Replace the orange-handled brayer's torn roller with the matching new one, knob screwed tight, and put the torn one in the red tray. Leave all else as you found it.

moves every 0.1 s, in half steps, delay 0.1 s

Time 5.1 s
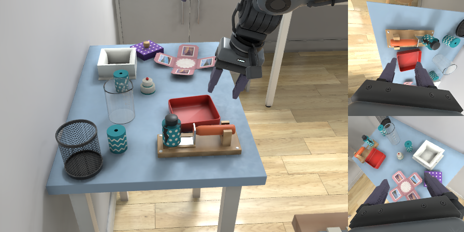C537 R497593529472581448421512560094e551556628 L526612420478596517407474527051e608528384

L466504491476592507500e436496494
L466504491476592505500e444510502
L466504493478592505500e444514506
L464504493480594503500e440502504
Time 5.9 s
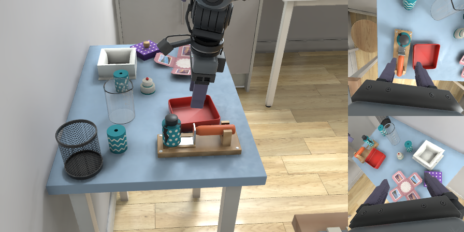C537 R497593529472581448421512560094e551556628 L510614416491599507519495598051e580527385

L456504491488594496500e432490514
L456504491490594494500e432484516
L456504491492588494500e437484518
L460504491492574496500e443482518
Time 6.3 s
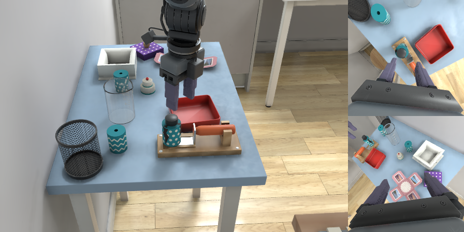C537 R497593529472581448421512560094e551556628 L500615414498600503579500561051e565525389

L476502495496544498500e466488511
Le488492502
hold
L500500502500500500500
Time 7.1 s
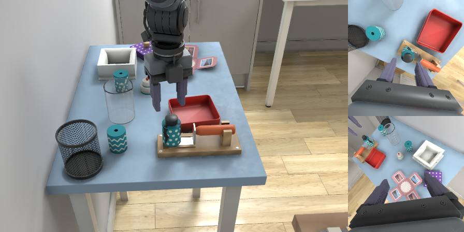C537 R497593529472581448421512560094e551556628 L497618413500600500596500529051e561524390

L504548502500548500500
L502540500500538500500
L500526500500526500460
L500514500500512500460
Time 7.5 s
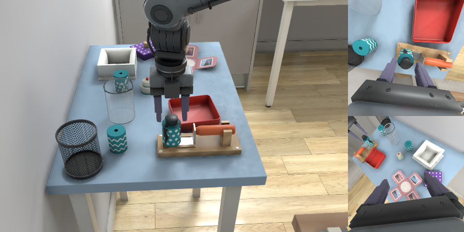C537 R497593529472581448421512560094e551556628 L498628413500600500600500498051e560526392

L500504500500502502460
L500500498500500500460
L502500498500500500469
L500500500
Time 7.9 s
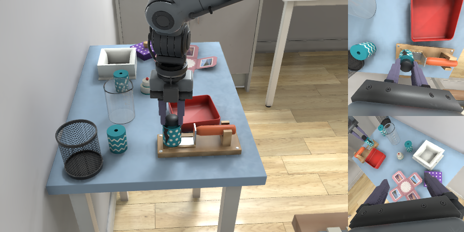C537 R497594529472581448421512560094e551556628 L498629413500600500600500495031e560526392

hold
hold
L500500500500452500500
L500500500500404500500
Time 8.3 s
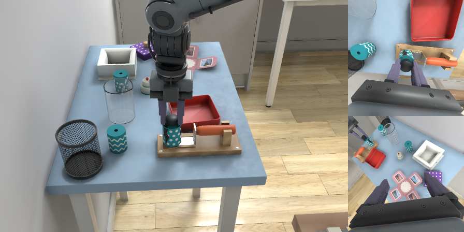C537 R497594529472581448421512560094e551556628 L498629413500600500600500510031e560527392

L500500500500390500500
L500500500500388500500
L500500500500388500500
L500500500500388500500
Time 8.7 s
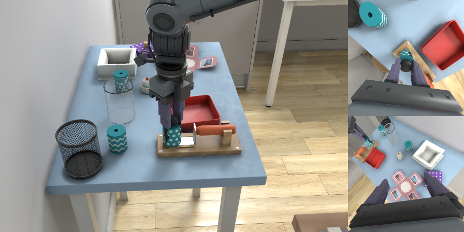C537 R497593529472581448421512560094e551556628 L498629413500600500558500581031e562530393

L500500500500388500500
L500500500500388500500
L500500500500388500500
L500500500500388500500
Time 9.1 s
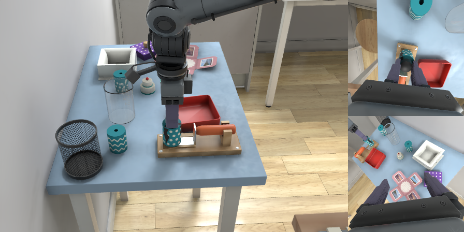C537 R497593529472581448421512560094e551556628 L498629413500600500476500597031e563533394

L500500500500388500500
L500500500500388500500
L500500500500388500500
L500500500500388500500
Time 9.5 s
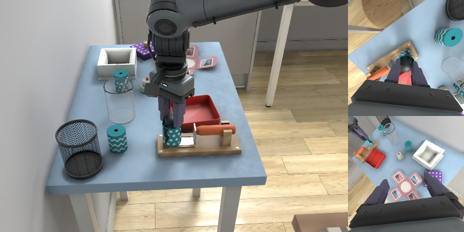C537 R497594529472581448421512560094e551556628 L498629413500600500410500544031e564536395

L500500500500388500500e500502502
L500500500500388500500
L500500498500388500500e498496498
L502500500500388500500
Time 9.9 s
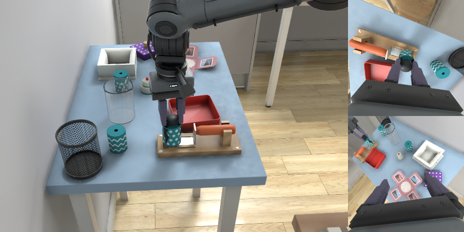C537 R497594529472581448421512560094e551556628 L498629413500600500408500461031e564537395

L500500500500388500500e500500500
L500500500500388500500
L500500500500388500500e500500500
L500500500500388500500e500496498
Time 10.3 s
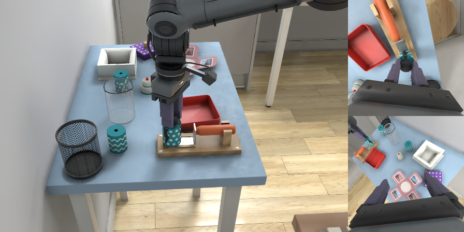C537 R497593529472581448421512560094e551556628 L498629413500600500470500405031e565537395

L500500500500388500500
L500500500500388500500e500498498
L500500500500388500500
L500500498500396500511
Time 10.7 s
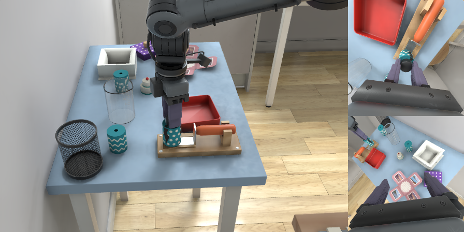C537 R497594529472581448421512560094e551556628 L498628413500600500553500415031e565537395

L502500500500436500500
L502500500500478500500
hold
hold
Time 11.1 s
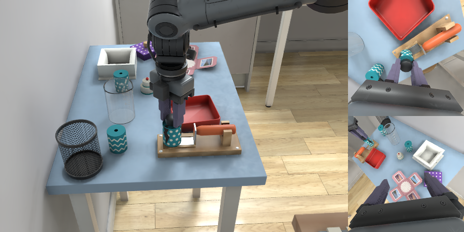C537 R497593529472581448421512560094e551556628 L498628413500600500575500434031e565539396

hold
hold
hold
L500500500500508500500
L500500500500548500500
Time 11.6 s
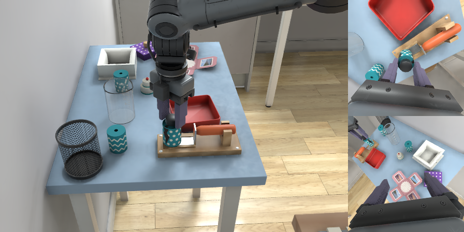C537 R497594529472581448421512560094e551556628 L498628413500600500574500433042e565538396

L498500500500590500500
L498498500500608500500
L500498500500612500500
L500500500500612500500
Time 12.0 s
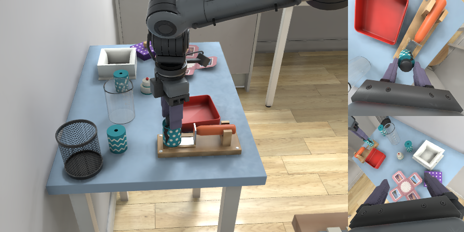C537 R497593529472581448421512560094e551556628 L498628413500600500516500401042e564536395

L500500500500612500500
L500500500500612500500e492480494
L500500500500612500500
L500500498500612500500
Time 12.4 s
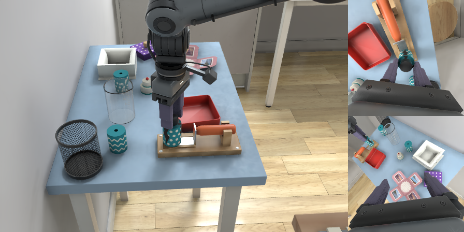C537 R497593529472581448421512560094e551556628 L498628413500600500435500424042e562532393

L500500500500612500500
L500500500500612500500
L500500500500612500500
L500500500500612500500
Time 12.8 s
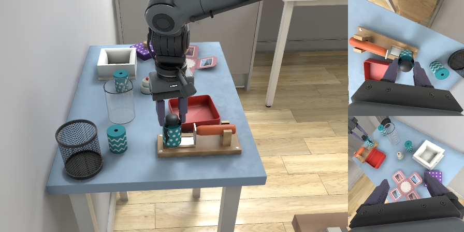C537 R497594529472581448421512560094e551556628 L498628413500600500400500500042e561529393

L500498500500612500500
L500500500500610500500
L500500500500610500500
L500500500500612500500
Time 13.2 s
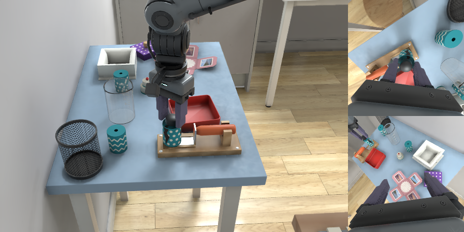C537 R497594529472581448421512560094e551556628 L498629413500600500435500576042e560527392

L500500500500612500500
L500500500500612500500e492482496
L500500500500612500500
L500498500500612500500
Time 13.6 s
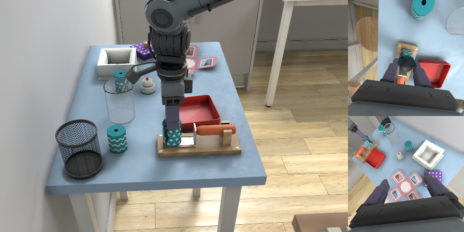C537 R497594529472581448421512560094e551556628 L498629413500600500515500599042e558523392

L500500500500612500500
L500500500500612500500
L500500500500612500500
L500500500500612500500
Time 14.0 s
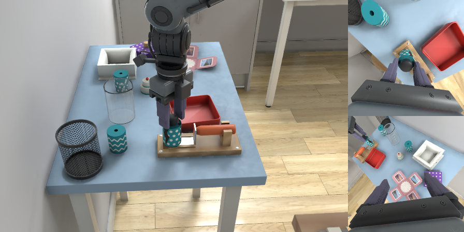C537 R497593529472581448421512560094e551556628 L498628413500600500585500553042e557521391

L500500500500604500460
L500500500500564498460
L500500500500520500460
L500500500500502500461
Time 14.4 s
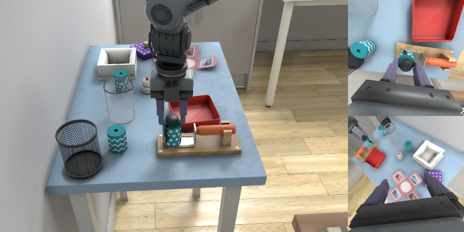C537 R497593529472581448421512560094e551556628 L498628413500600500600500495032e556519391

hold
hold
hold
hold
L500500500500452500500
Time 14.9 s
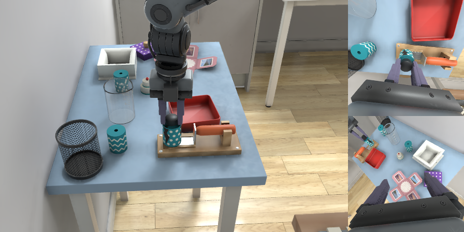C537 R497594529472581448421512560094e551556628 L498628413500600500600500495030e556519391

L500500500500404500500
L500500500500390500500
L500500500500390500500e506506500
L500500500500388500500
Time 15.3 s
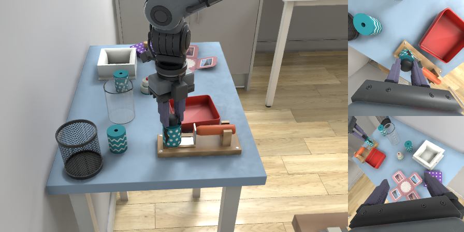C537 R497593529472581448421512560094e551556628 L498628413500600500574500567030e557522392

L500500500500388500500
L500500500500388500500
L500500500500388500500
L500500500500388500500
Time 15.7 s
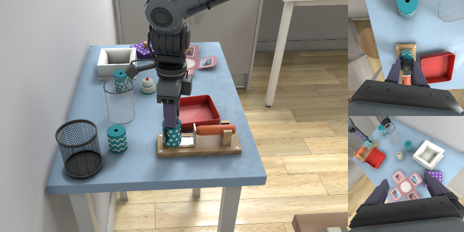C537 R497594529472581448421512560094e551556628 L498628413500600500497500600030e559524392

L500500500500388500500
L500500500500388500500
L500500500500388500500
L500502500500388500500
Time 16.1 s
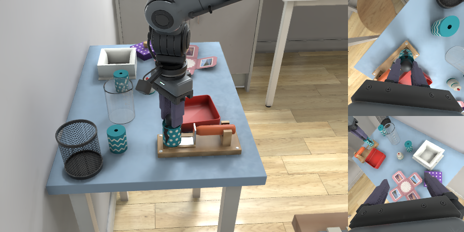C537 R497594529472581448421512560094e551556628 L498628413500600500422500563030e561527392

L500502500500388500500
L500500498500388500500e504508502
L500500498500388500500
L500502498498388500500
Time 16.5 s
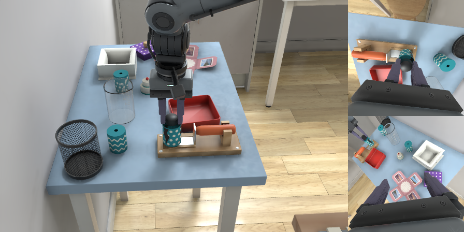C537 R497593529472581448421512560094e551556628 L498628413500600501402500482030e562530393

L502502500498388500500
L502500498500388500500
L502500498500388500500
L500502500500388500500
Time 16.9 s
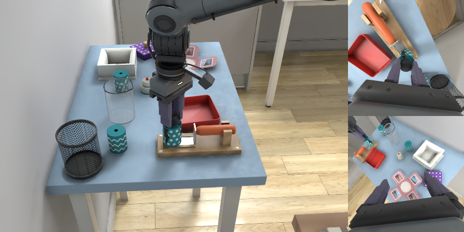C537 R497594529472581448421512560094e551556628 L498628413500600500450500413030e563533394

L500502500500388500500
L500500500500388500500
L500500500500388500500e502510504
L500500500500388500500
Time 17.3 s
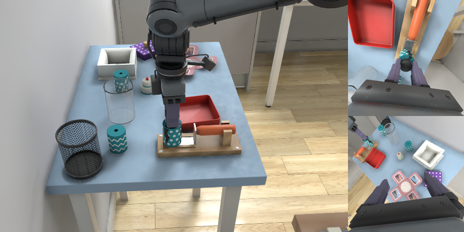C537 R497594529472581448421512560094e551556628 L498628413500600500533500406030e565536395

L500500500500396500512
L500502500500436500500
L500502500500478500500
hold
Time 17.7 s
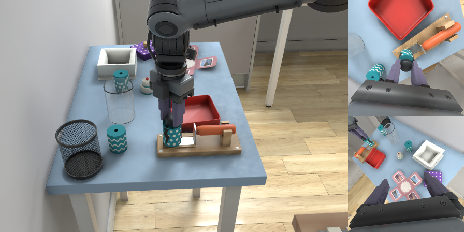C537 R497593529472581448421512560094e551556628 L498628413500600500575500434041e565538396

L500500500
hold
L500500500500508500500
L500500500500548500500
L500500500500590500500
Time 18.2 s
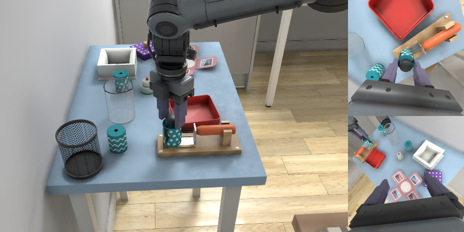C537 R497593529472581448421512560094e551556628 L498628413500600500569500428042e565538395

L500498500500608500500
L500498500500612500500
L500500500500612500500
L500500500500612500500
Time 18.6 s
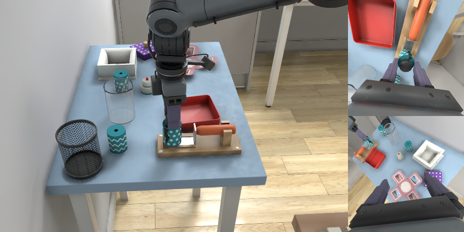C537 R497594529472581448421512560094e551556628 L498628413500600500494500400042e564535394

L500500500500612500500
L500500500500612500500
L500500500498612500500e490480494
L500500500500612500500
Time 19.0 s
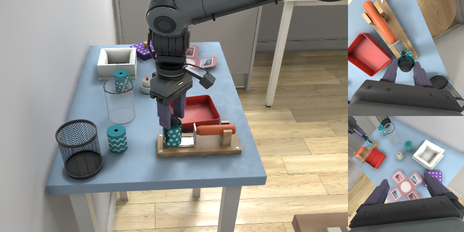C537 R497594529472581448421512560094e551556628 L498628413500600500420500440042e562531393

L498500500500612500500
L500500500500610500500
L500500500500610500500
L500500500500612500500
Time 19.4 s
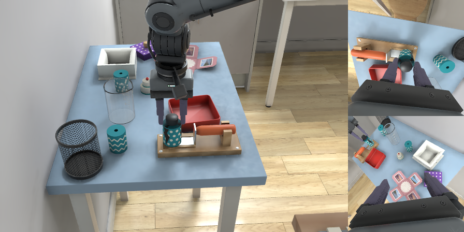C537 R497594529472581448421512560094e551556628 L498628413500600500402500521042e561528392

L500500500500612500500
L500500500500612500500
L500500500500612500500
L500500500500612500500
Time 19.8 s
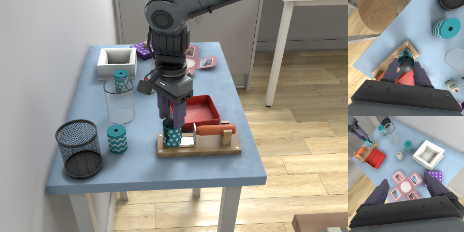C537 R497593529472581448421512560094e551556628 L498628413500600500452500588042e559526392

L500498500500612500500
L500498500500610500500
L500500500500610500500
L500500500500612500500
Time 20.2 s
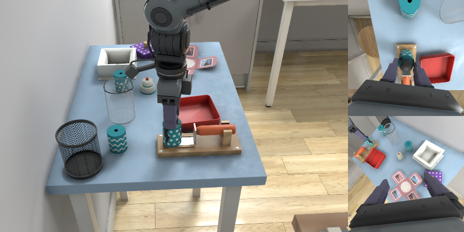C537 R497593529472581448421512560094e551556628 L498628413500600500535500594042e558523392

L500500500500612500500e492482498
L500500500500612500500
L500500500500612500500
L500500500500604500460
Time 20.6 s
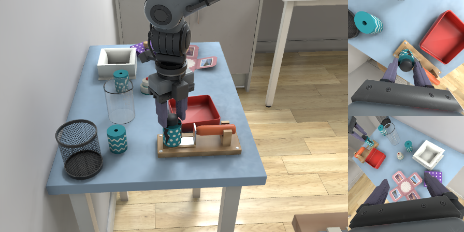C537 R497593529472581448421512560094e551556628 L498628413500600500594500534042e556520391

L500500500500564500460
L500500500500522500460
hold
L500500500500500500470
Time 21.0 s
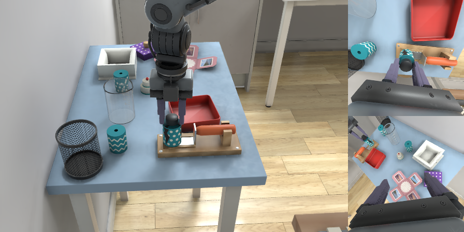C537 R497594529472581448421512560094e551556628 L498628413500600500600500495030e556519391

hold
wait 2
L500500500500452500500
L500500500502404500500
L500500500502388500500
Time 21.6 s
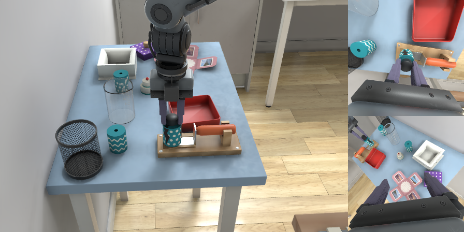C537 R497594529472581448421512560094e551556628 L498628413500600500598500520029e557520391

L500500500500388500500
L500500500500388500500
L500500500500388500500
L500500500500388500500
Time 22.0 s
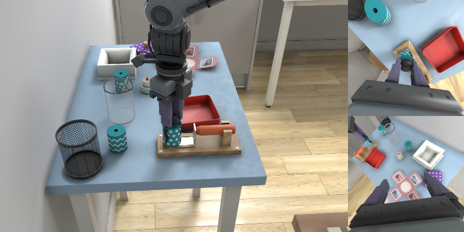C537 R497593529472581448421512560094e551556628 L498628413500600500548500587029e558523392

L500500500500388500500e500506502
L500500500500388500500
L500500500500388500500
L500500500500388500500
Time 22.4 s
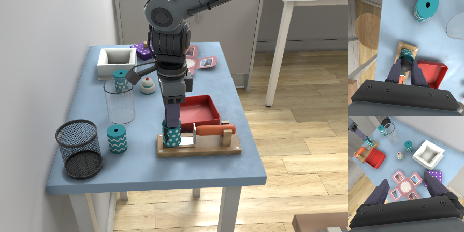C537 R497593529472581448421512560094e551556628 L498628413500600500465500594029e560525392

L500500500498388500500
L500500500498388500500
L500500498500390500500
L500500498500388500500
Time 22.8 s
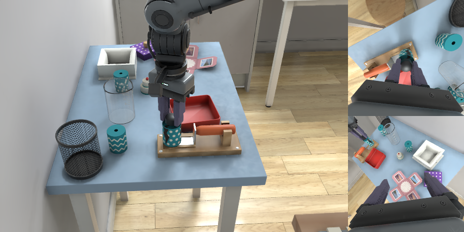C537 R497594529472581448421512560094e551556628 L498628413500600500406500534029e561528393

L500500498500388500500
L500500500500388500500
L500500500498388500500
L500500500498388500500
